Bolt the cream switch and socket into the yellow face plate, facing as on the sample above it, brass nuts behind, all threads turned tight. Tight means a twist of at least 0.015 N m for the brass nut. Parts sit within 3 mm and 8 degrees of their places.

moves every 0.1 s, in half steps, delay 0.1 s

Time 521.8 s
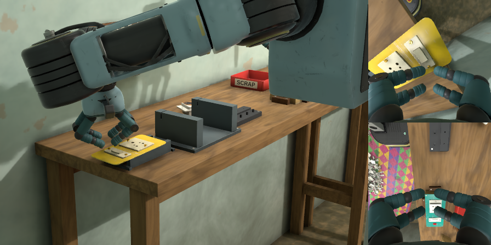C518 R565572621500600500421500561014t519485609i519515609m481515609r481485610e637518590 L458600522498599513418506444012t519514609i519486609m481486609r481514609e461540442

L485502487494358501500
L493508488497388499500
L496512491497422499500
L499512494499456498500
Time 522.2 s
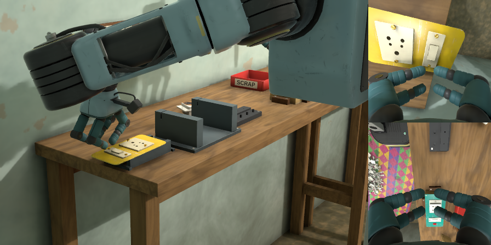C518 R565572621500600500421500561014t519485609i519515609m481515609r481485610e637518590 L456601520492599508463504407012t519514609i519486609m481486609r481514609e462541443

hold
L503504501500492500500
L503502501
hold
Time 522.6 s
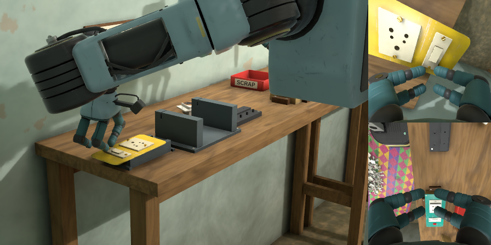C518 R565572621500600500421500561014t519485609i519515609m481515609r481485610e637518590 L456602520492599507469504405012t519514609i519486609m481486609r481514609e462542443

hold
Lt500495500i500505500m500505500r500495500
hold
Lt500495500m500505500r500495500
Lt500495500i500505500m500505500r500495500
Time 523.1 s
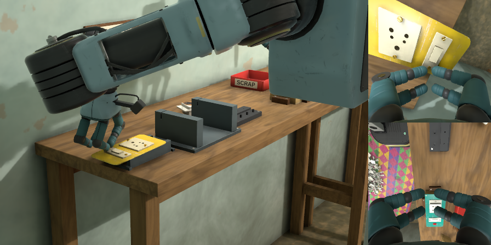C518 R565572621500600500421500561014t519485609i519515609m481515609r481485610e637518590 L456602520492599507469504405002t519509609i519490609m481491609r481509609e462542443

Lt500495500i500505500m500505500r500495500
Li500505500m500505500r500495500
Lt500498498i500504497m500504497r500496497
Lt500493494i500511492m500511491r500489491
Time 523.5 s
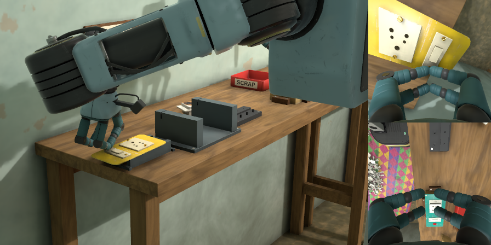C518 R565572621500600500421500561014t519485609i519515609m481515609r481485610e637518590 L456602520492599507469504405000t519506609i519493609m481494610r481506610e462542443

Lt500491493i500513489m500514488r500486488
Lt500491492i500514488m500514488r500486488
Lt500491493
hold
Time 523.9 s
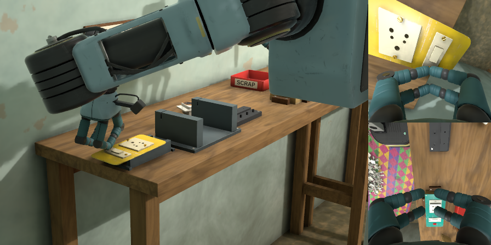C518 R565572621500600500421500561014t519485609i519515609m481515609r481485610e637518590 L456602520492599507469504405000t519506609i519494609m481495608r481505609e462542443

Lt500490492r500486488
Li500515487m500514488
hold
Li500516486m500514487r500485487
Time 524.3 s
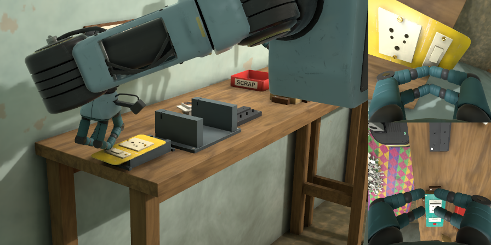C518 R565572621500600500421500561014t519485609i519515609m481515609r481485610e637518590 L456602520492599507469504405000t519506609i519494609m481495608r481505609e462542443

L505502502m500515487
Lt500489491r500485486
L506502504i500516485m500515486
hold
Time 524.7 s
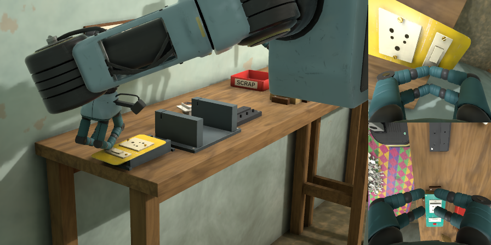C518 R565572621500600500421500561014t519485609i519515609m481515609r481485610e637518590 L456602520492599507469504405000t519505609i519494609m481495608r481505608e462542443

L504502505i500517484m500516485r500484485
hold
hold
hold
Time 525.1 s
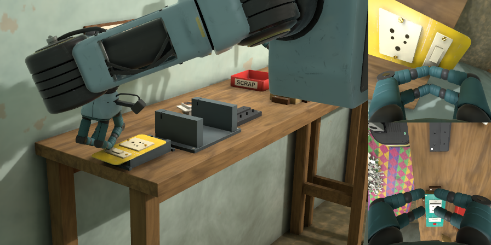C518 R565572621500600500421500561014t519485609i519515609m481515609r481485610e637518590 L457602520492599507469504405000t519505608i519494609m481495608r481505608e462542443

L509502511501548502500
L514502518503596503500
L520502520505634502500
L524502520507650501500
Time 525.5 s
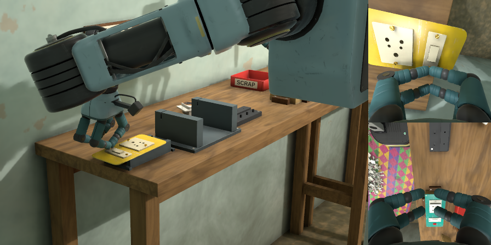C518 R565572621500600500421500561014t519485609i519515609m481515609r481485610e637518590 L458602522496599512427505432000t519505608i519494609m481495608r481505608e462541443

L526502515510656498500
L529502511508658494500
L530502504508658492500
L530502500505658496500
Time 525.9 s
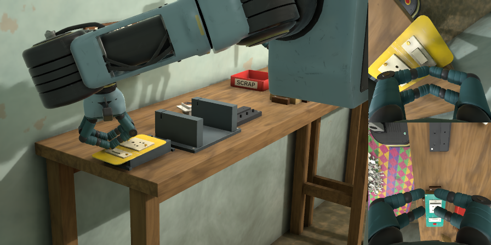C518 R565572621500600500421500561014t519485609i519515609m481515609r481485610e637518590 L462602524509599514400509501000t519505608i519494609m481495608r481505608e461540444

L528502494504658498500
L526504491505658502500e495486504
L522504486507658506500
L518504481510658509500
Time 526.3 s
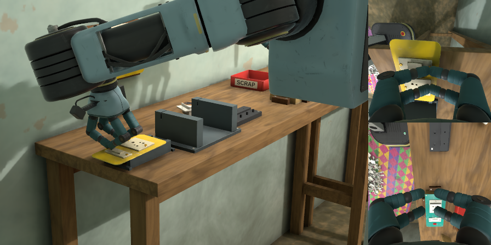C518 R565572621500600500421500561014t519485609i519515609m481515609r481485610e637518590 L466601522516599503445506583000t519505608i519494609m481495608r481505608e461538447

L515504478515658509500
L507504477517658508500
L503504477515658504500
L497504477512658503500
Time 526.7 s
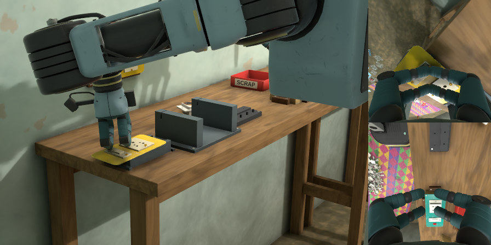C518 R565572621500600500421500561014t519485609i519515609m481515609r481485610e637518590 L466602517513599499528497596000t519506609i519494609m481495608r481505608e460536446

L492504482510658502500
L489504485507650501500
L492504491504610500500
L497504497503564501500
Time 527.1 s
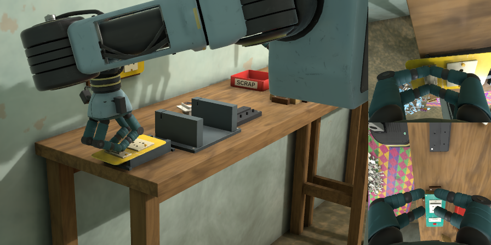C518 R565572621500600500421500561014t519485609i519515609m481515609r481485610e637518590 L464602514509599495585495552000t519506609i519494608m481495608r481505608e460535445

hold
L503504503500512500500
hold
hold
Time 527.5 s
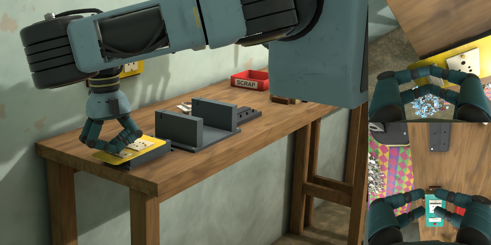C518 R565572621500600500421500561014t519485609i519515609m481515609r481485610e637518590 L464602514509599495589495546000t519506609i519494608m481495608r481505608e460535445

hold
L503502501t500491492i500513489m500512489r500487489
L502500499498498501500t500497498i500505497m500505497r500495497
L503496501498486501500t500501500i500499500m500499500r500501500
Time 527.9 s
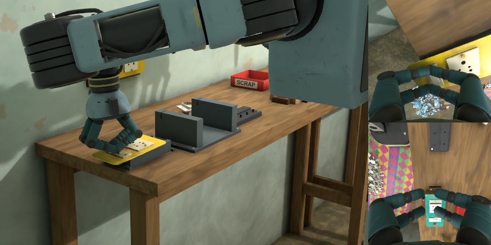C518 R565572621500600500421500561014t519485609i519515609m481515609r481485610e637518590 L464602514509599494589495546000t519506609i519494609m481495609r481505609e460535445

L505490502496472502500t500503500i500496500m500497500r500503500
L505490502498474501500t500508500i500492500m500492499r500508499
Lm500493500
Lm500494500r500506500
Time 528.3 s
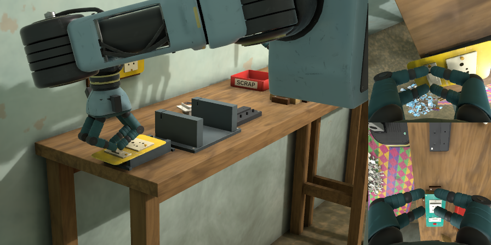C518 R565572621500600500421500561014t519485609i519515609m481515609r481485610e637518590 L464600514509599495583495556008t519512609i519488609m481489609r481511609e460534445

hold
hold
hold
L507502506497454499500
L509502511497408497500
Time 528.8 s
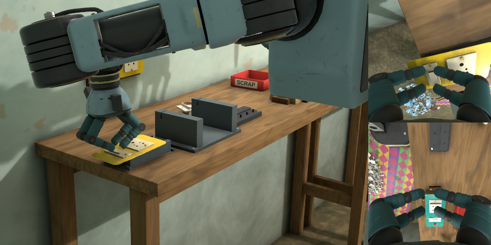C518 R565572621500600500421500561014t519485609i519515609m481515609r481485610e637518590 L464600514510599495579496561012t519514609i519486609m481486609r481514609e460534445

L512502519495374498500e500504480
L511500521490360498500
L509500525488356497500
L504500524483354496500
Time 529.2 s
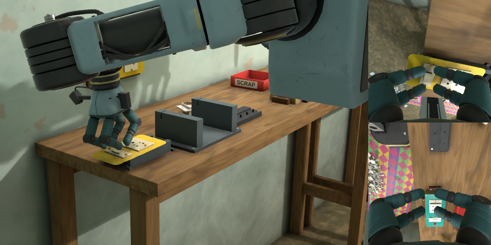C518 R565572621500600500421500561014t519485609i519515609m481515609r481485610e637518590 L466600517513599499528498596012t519514609i519486609m481486609r481514609e460535445

L500500524484354494500
L495500524486354493500
L492502521490354491500
L488502516492354492500
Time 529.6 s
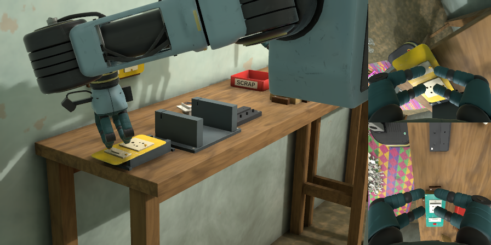C518 R565572621500600500421500561014t519485609i519515609m481515609r481485610e637518590 L465600521516599502450506586012t519514609i519486609m481486609r481514609e461537447

L484502514496352495500
L482502510497352499500
L481502506499352503500
L481500502497352508500
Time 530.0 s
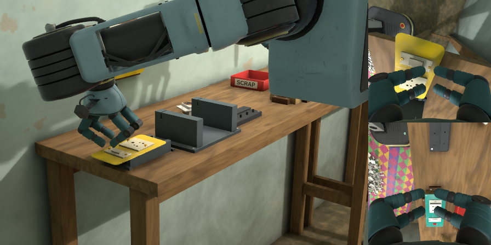C518 R565572621500600500421500561014t519485609i519515609m481515609r481485610e637518590 L462600523512598512403509522012t519514609i519486609m481486609r481514609e461539443

L481500495494352507500e498498470
L482502493493352505500
L484502489495354502500
L487504486496358500500
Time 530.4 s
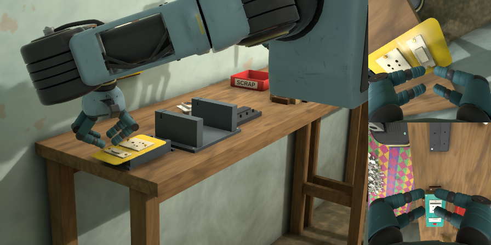C518 R565572621500600500421500561014t519485609i519515609m481515609r481485610e637519590 L458600522496599512424505435012t519514609i519486609m481486609r481514609e461539442

L493508488495386498500
L496512491497420499500
L498510496497456499500
hold
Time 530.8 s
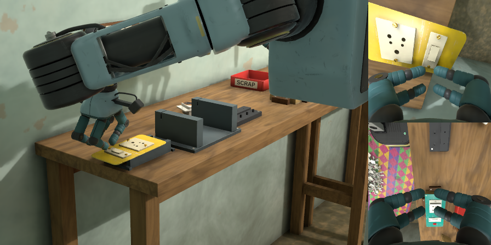C518 R565572621500600500421500561014t519485609i519515609m481515609r481485610e637519590 L456601520492599507464504407012t519514609i519486609m481486609r481514609e462541443

hold
hold
hold
hold
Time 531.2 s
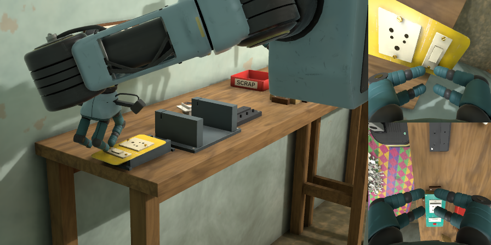C518 R565572621500600500421500561014t519485609i519515609m481515609r481485610e637519590 L456602520492599506469504405012t519514609i519486609m481486609r481514609e462541443

hold
Lt500495500i500505500m500505500r500495500
hold
Lt500495500m500505500r500495500
Lt500495500i500505500m500505500r500495500
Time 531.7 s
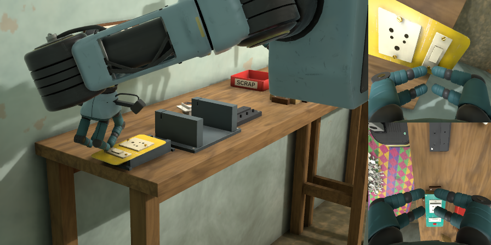C518 R565572621500600500421500561014t519485609i519515609m481515609r481485610e637519590 L456602520492599506469504405003t519509609i519490609m481491609r481510609e462541443

Lt500495500i500505500m500505500r500495500
Li500505500m500505500r500495500
Lt500498498i500503498m500503498r500497498
Lt500497498i500504497m500504497r500496497
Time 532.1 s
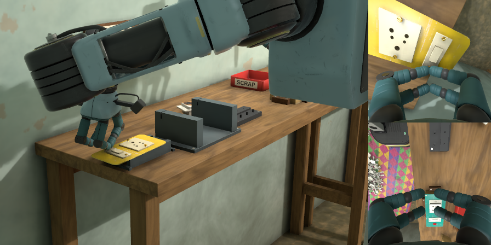C518 R565572621500600500421500561014t519485609i519515609m481515609r481485610e637519590 L456602520492599506469504405000t519506610i519493610m481494610r481507610e462541443

Li500505497m500505497r500495497
Lt500496498i500505497m500505497r500495497
Li500506496m500505496r500495496
Lt500496497m500506496r500494496
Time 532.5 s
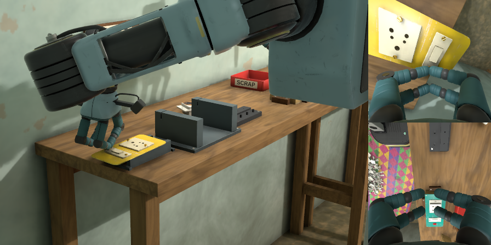C518 R565572621500600500421500561014t519485609i519515609m481515609r481485610e637519590 L456602520492599506469504405000t519505609i519493609m481494609r481506609e462541443

L503502503i500507495m500506495r500494495
L505504502t500495497m500507495r500493495
L506504504t500495496i500508494
Lt500494496i500509494m500508494r500492494
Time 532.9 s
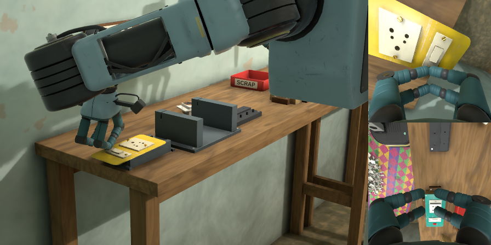C518 R565572621500600500421500561014t519485609i519515609m481515609r481485610e637519590 L456602520492599506469504405000t519505609i519493609m481495609r481506609e462541443

L507504506i500509493
Lt500494495i500510492m500509493r500491493
Lt500493495
Li500511491m500510492r500490492
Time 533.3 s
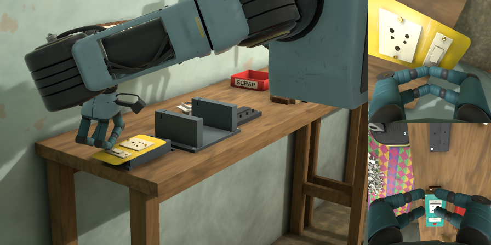C518 R565572621500600500421500561014t519485609i519515609m481515609r481485610e637519590 L456602520492599506469504405000t519505609i519493609m481495609r481505609e462541444

hold
Lt500492494i500512490m500511491r500489491
hold
L508504508501526502500i500513489m500512490r500488490
L510504513503572503500
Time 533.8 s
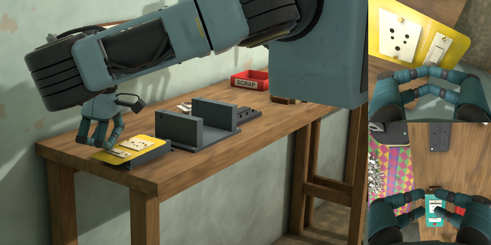C518 R565572621500600500421500561014t519485609i519515609m481515609r481485610e637519590 L457602520492599507466504406000t519505609i519493609m481495608r481505609e462541444

L514502518505614502500t500491493i500514488m500513489r500487489
L519502518507640501500
L524502516508652499500i500515487m500514488r500486488e494484472
L527502512509656496500t500490492i500515486m500514487r500486487e495484478
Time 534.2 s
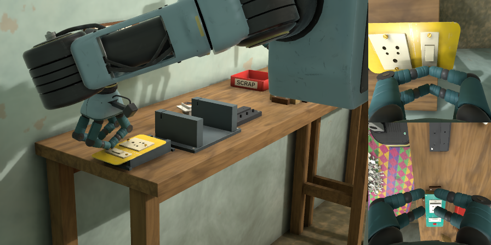C518 R565572621500600500421500561014t519485609i519515609m481515609r481485610e637519590 L459602523499599513414506448000t519505608i519493609m481495608r481505608e461540443

L527502508508658494500
L527502501506658493500t500489491i500516484m500515486r500485486
L527502497505658496500
L525502491504656500500i500517483m500515485r500484485
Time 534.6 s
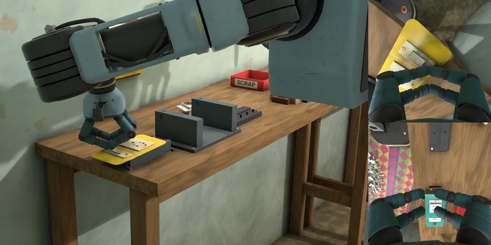C518 R565572621500600500421500561014t519485609i519515609m481515609r481485610e637518590 L463602523514599511406509533000t519505608i519493609m481495608r481505608e461538445

L523502488506656504500
L519504483508656508500
L513504479512658508500
L510504478517658508500
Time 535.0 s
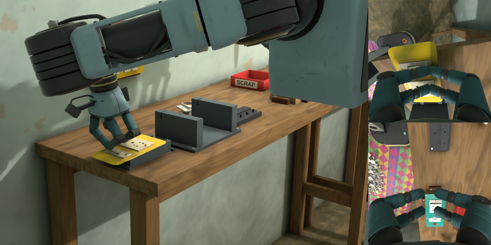C518 R565572621500600500421500561014t519485609i519515609m481515609r481485610e637518590 L466602520516599501464504593000t519505608i519493609m481495608r481505608e461537447

L503504477516658506500
L499504477515656504500
L493504479511656504500
L490504482508658503500
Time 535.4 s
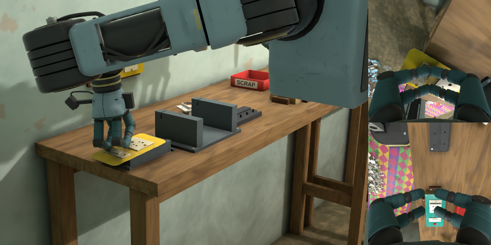C518 R565572621500600500421500561014t519485609i519515609m481515609r481485610e637518590 L466602517512599498538497592000t519505608i519493609m481495608r481505608e460536445

L490504487505632502500
L495504493503586501500
hold
hold
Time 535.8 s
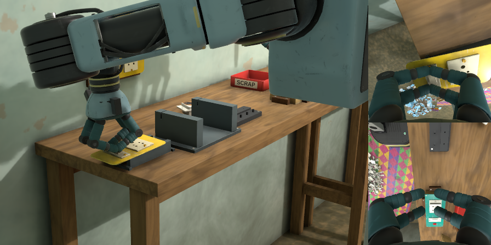C518 R565572621500600500421500561014t519485609i519515609m481515609r481485610e637518590 L464602514509599494587495549000t519505609i519493609m481495608r481505608e460534445

L503502503
hold
hold
hold
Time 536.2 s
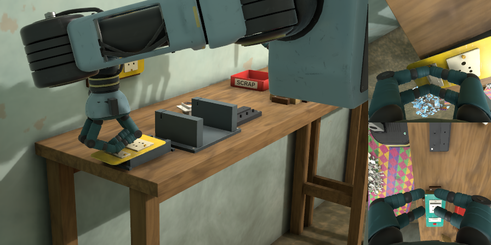C518 R565572621500600500421500561014t519485609i519515609m481515609r481485610e637518590 L464602514508599494589495545000t519505609i519493609m481495608r481505608e460534445

hold
L503502501t500492493i500513489m500511490r500488490
L503500501500498500500t500497498i500504497m500504497r500496497
L504496500498484501500t500501500i500499500m500499500r500501500
